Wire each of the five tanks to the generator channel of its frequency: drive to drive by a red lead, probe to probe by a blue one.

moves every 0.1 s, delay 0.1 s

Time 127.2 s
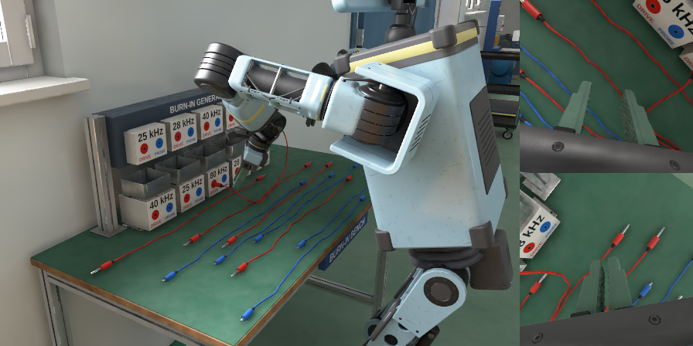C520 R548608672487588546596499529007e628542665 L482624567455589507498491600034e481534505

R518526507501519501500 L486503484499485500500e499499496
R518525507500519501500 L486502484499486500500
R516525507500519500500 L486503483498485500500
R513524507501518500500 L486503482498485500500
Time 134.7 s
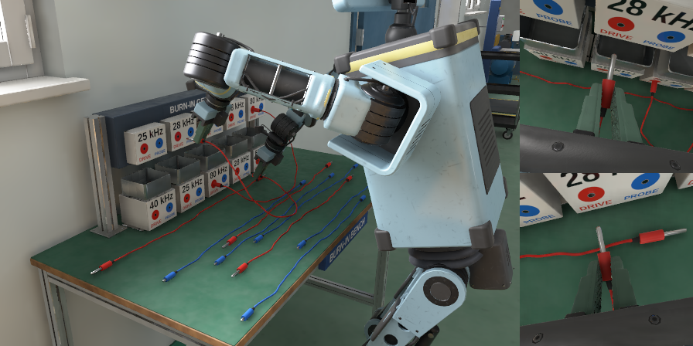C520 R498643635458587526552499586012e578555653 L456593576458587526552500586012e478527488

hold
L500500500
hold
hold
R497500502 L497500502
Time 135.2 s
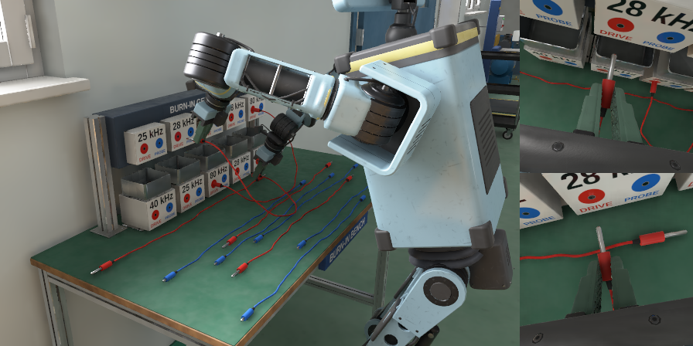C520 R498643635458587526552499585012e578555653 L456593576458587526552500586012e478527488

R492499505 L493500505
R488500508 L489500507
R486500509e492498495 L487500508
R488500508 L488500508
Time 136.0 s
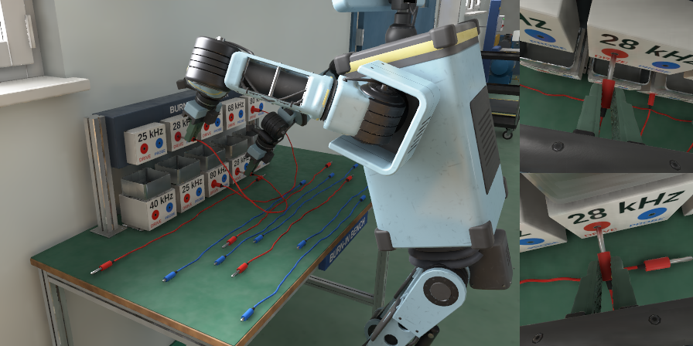C520 R490643640458587526552500585012e574555650 L449593581458587526552500586012e478529493

R491500506 L491500506
R491500507 L491500506
R489500508 L490500507
R489500508 L490500507
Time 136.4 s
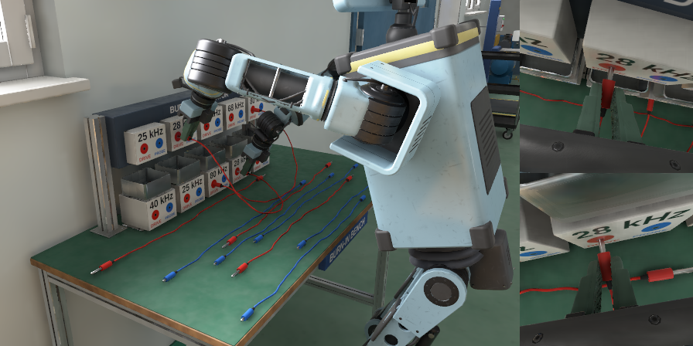C520 R487643642459587525552500586012e572556648 L445593583458587525552500586012e478530495

R487500509 L488500508
R484500511 L486501509
R484500511 L486501509
R486500510 L487501508501501502500
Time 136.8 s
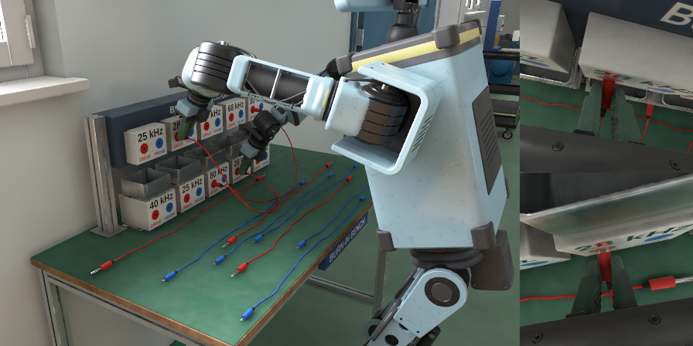C520 R484643643460588525552499585012e570557646 L442592584459588524551500586012e479532498

R486500510 L486501509
R485500510 L485501510
R486500510
hold
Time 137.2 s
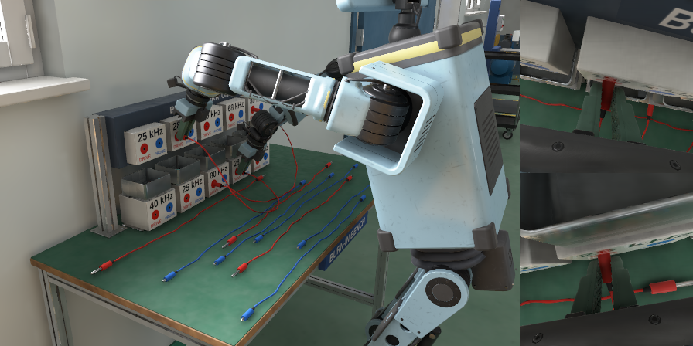C520 R483643644461588525552499585013e569557646 L442592585459588524552501586013e479533499

L488501508
hold
R491499507 L491501506
R495499505 L495501504
R499499502 L498501502
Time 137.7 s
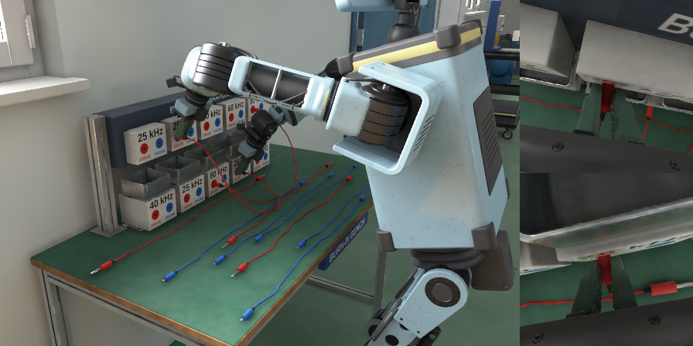C520 R483643644460588525552499585012e569557646 L441592585459588524552501586012e479532499

R502499500 L501501500
R502499500 L501500499
R502499500
hold
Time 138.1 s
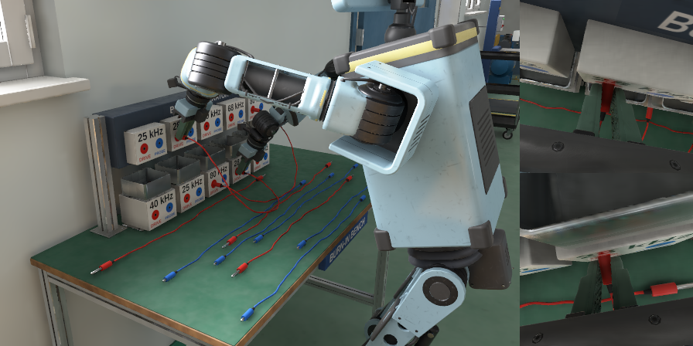C520 R483643644458587526552500586012e571557647 L441592585458587526552500586012e478531497

hold
R503499500500500500514 L502500500500500500514
hold
hold
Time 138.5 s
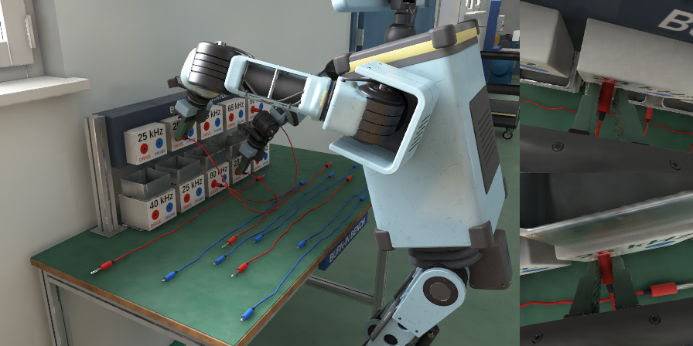C520 R484643644458587525552500586022e571557647 L442593585458587526552500586025e478532497

L500500500
L499500500
R500499499 L500499499
R503497498 L503496498
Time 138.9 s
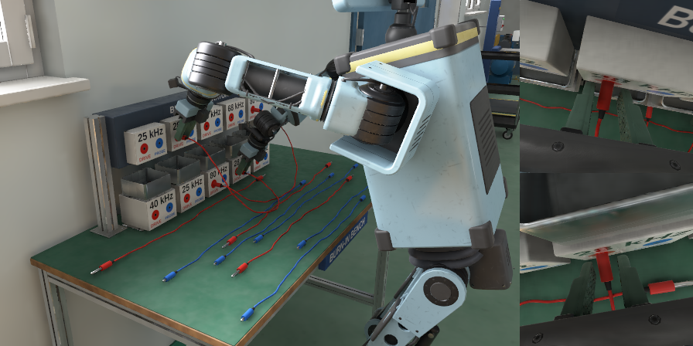C520 R484643644458587526552500586026e571556648 L442593585458587526552500585026e478531497

R506492496 L506492496
R510488494 L510488494
R515483491 L514483491e501486490
R521480489e514482510 L518482487e502483487
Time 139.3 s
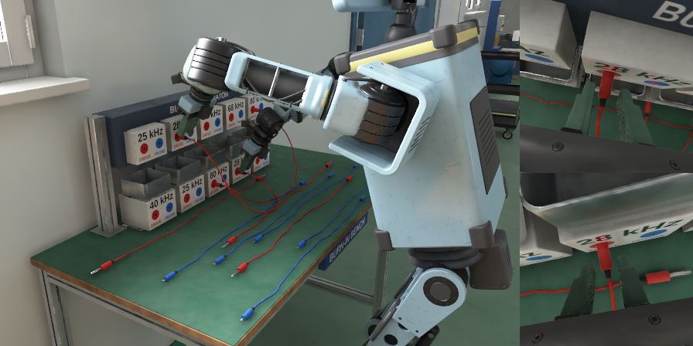C520 R487639642458587526552500586026e573554649 L445589583457587526552500585026e478529495

R528479486e517480511 L521482483499500499500e502483483
R534479484500500499500 L523484479
R541482482499500498500 L526488477499500498500
R544481482 L527490475
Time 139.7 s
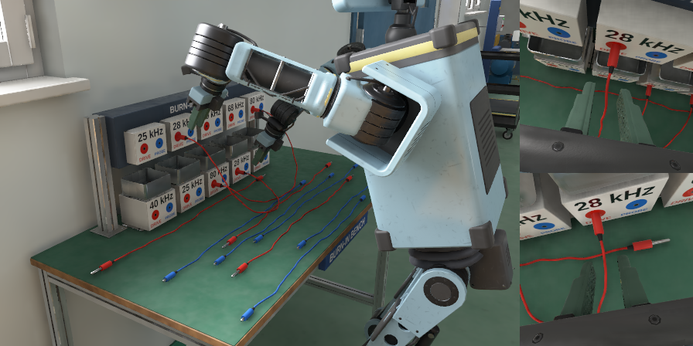C520 R500630635459587525552500586026e581546654 L455582575458587525552500585026e479522487

R545482484499501498500 L527493474499499498500
R543486489499504498508 L524498475499496499508
R538490497499508499500 L520504478499493499500
R531495508500511499500 L514511482499489499500e501496497
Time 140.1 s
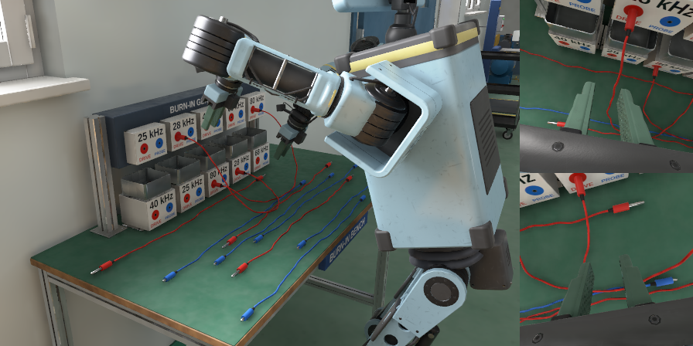C520 R519623630461588526555500584034e593542660 L466580564459588523549500587034e480519478

R525499518500515499500 L508517485499485500500e501498504
R522502524501517499500 L506521488499483500500e500501510
R520503527501519500500 L505523488500482500500
R520504528501519500500e515502504 L504525488500481501500
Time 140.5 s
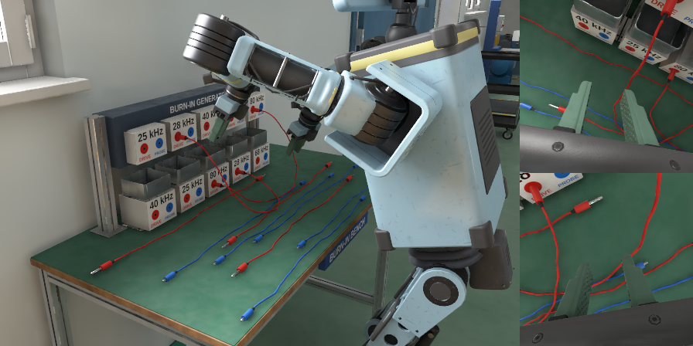C520 R530623638468588534572499569034e601542662 L470587558455589512528501596034e480518479

R519503527501519500500e513500503 L504524488500481501500
R520503527501519500500 L504524489500481501500
R520503527501519500500 L505524489499481500500
R520503527500519500500 L505523488499481500500
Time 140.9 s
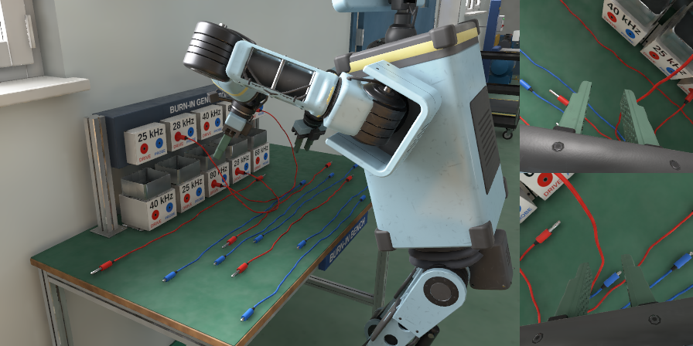C520 R539624650479588543589499545034e608543664 L472598553452588499500501600034e479522484

R520503527500519500500 L505524488500481501500
R520503527501519500500 L505524488500481501500
R520504526501519500500 L505524488500481501500
R520506526501519500500e510502501 L506524488500481500500
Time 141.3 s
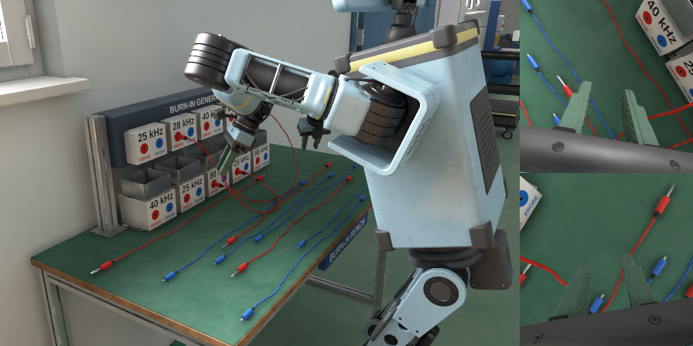C520 R547625661492588548598499518034e614545665 L474608548454588485471501596034e478527490

R520507526501519500500e508502501 L507524487500481500500e500514511
R520508526501519500500e509503501 L507525487500481501500
R520511526501519500500 L508525487500482501500
R520512525501519500500 L509526486500482500500
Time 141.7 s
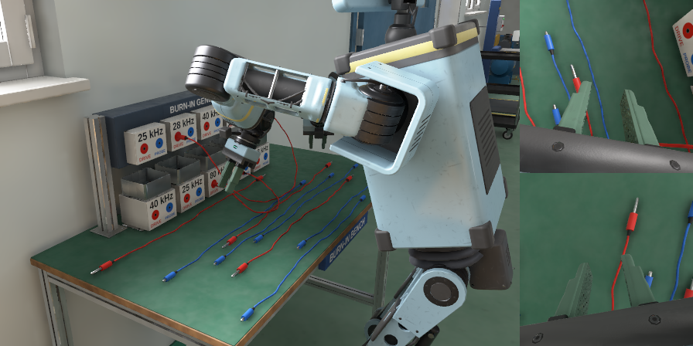C520 R556629673506587549599499490034e619546665 L477619542459587473445500584034e477534494

R519510525501519500500 L508525486500481501500
R519512524501518500500 L508527487499481501500
R517516521501517500500 L507527489500483500500
R514518517500514500500 L506527491500486500500
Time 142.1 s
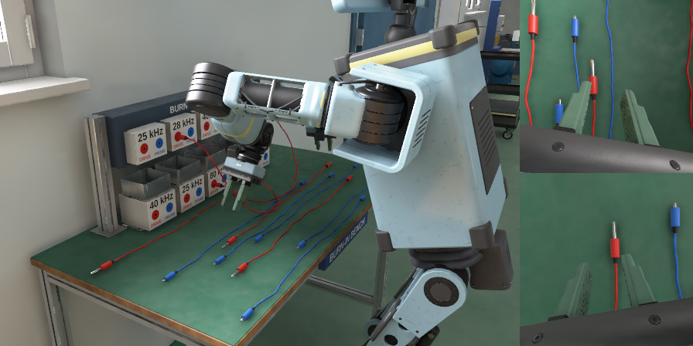C520 R564634683519587546593499462034e621549665 L480631537468587462424500565034e476542496

R509518511500511500500 L505525493500489500500
R506517506501508500500 L503521496500492500500
R502514503501504501500 L501515499500496500500e502508505
R500509501500502501500 L501509500500498500500
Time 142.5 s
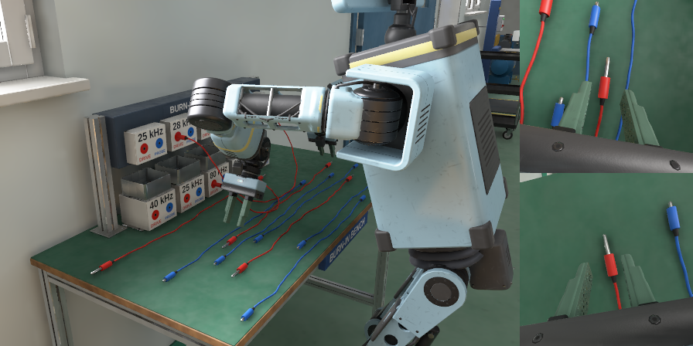C520 R568642688526586543586500449034e619553665 L482641534474587457415500553034e476551497

L501503500
hold
L499500500
hold
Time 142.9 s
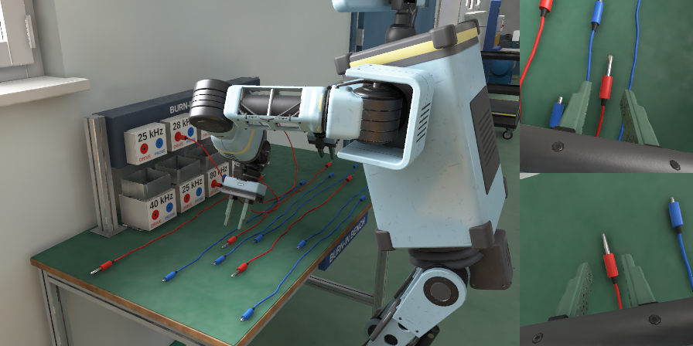C520 R568643688526587543585500448034e618554665 L482642534474587457415500552034e477552498

R500502500500499500489 L499502500500500500486
R501505500 L498505498500499500500
R501509499500499500500 L497510497500498500500
R501513499500498500500 L496513496500497500500
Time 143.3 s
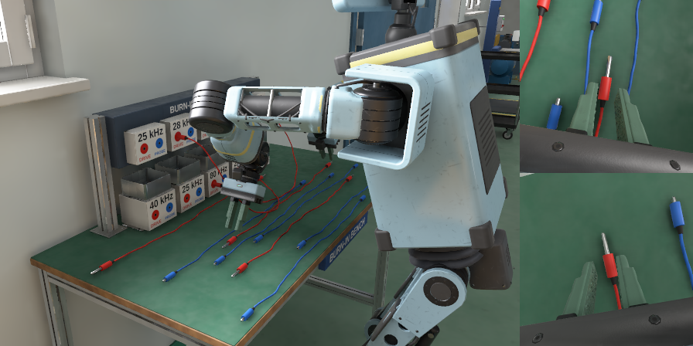C520 R568645688525587543586500449023e618554665 L482644534475587457414500551020e477552498

R501515500 L497515496500497500500
R501514500500499500500 L498514498
R500511500 L500511500
R500508500 L500508500
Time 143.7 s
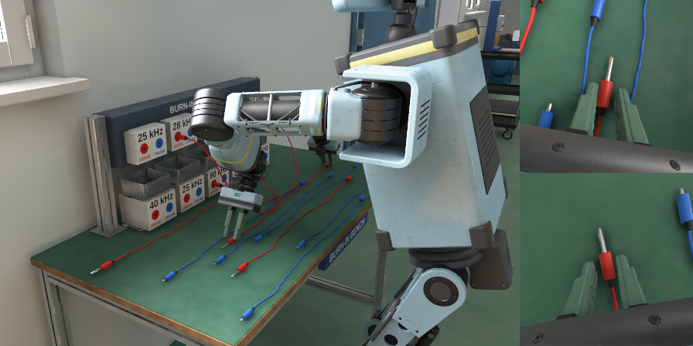C520 R569651688525586544587500450023e616557665 L480650533476587456412500548020e477557498

R500505500 L500506500
R500503499
hold
hold
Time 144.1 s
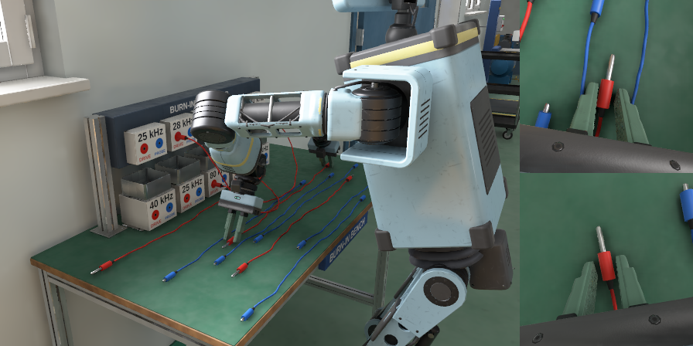C520 R569652688525586544587500450023e616558665 L480651533476586456412500548020e477558499

R500502500500500500477 L500501500500500500480
hold
hold
R499502500499500500500 L501501500
hold
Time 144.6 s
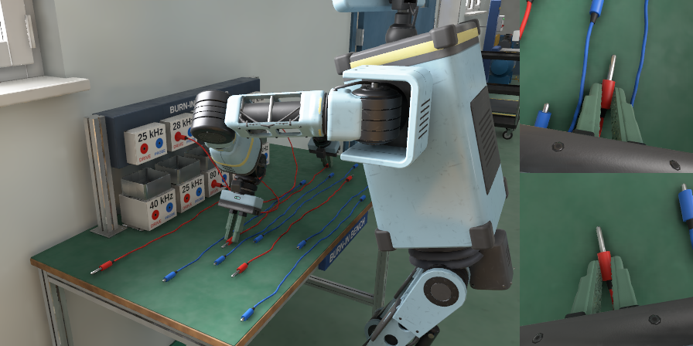C520 R569652688525586544587500450012e616558665 L480651533476586456412500548012e477558499

hold
R501498499 L502498499500501500500
R502494498500499501500 L504494498
R506487496500498501500 L507488497500502500500
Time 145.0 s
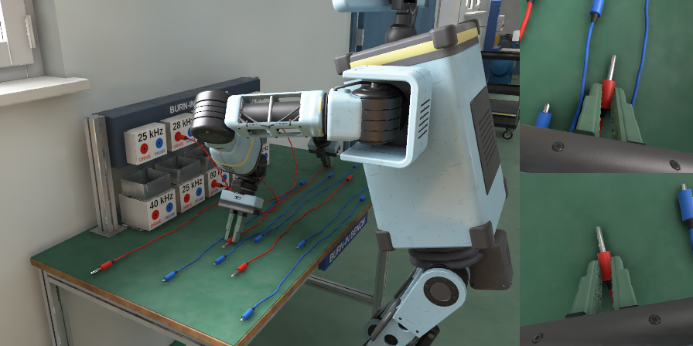C520 R569652687525586544587500451012e617557665 L481651532475586456413500549012e477557498

R509481493500496500500 L510483495500503500500
R512477491500494500500e528495500 L510479494500506500500
R512476491500492500500e533497499 L509476495500509499500
R513476491500488501500 L508477497500512499500
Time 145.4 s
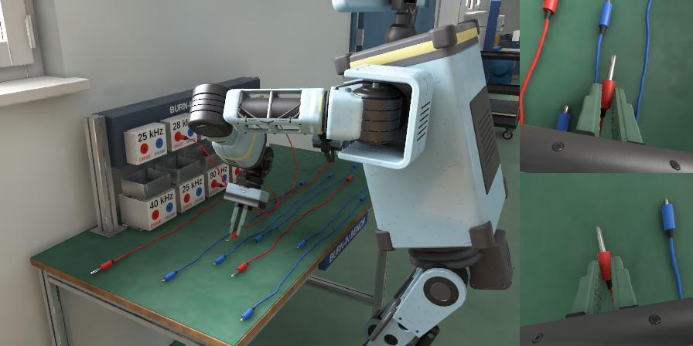C520 R572645685522587545590501456012e625555665 L484644531473587458416499554012e476553496

R512475491499485501500 L507478498500515500500
R512472490499485501500 L507476499500516500500
R511468489500485501500 L509474498499516500500e502477498
R510462488500486501500 L510472498499515500500
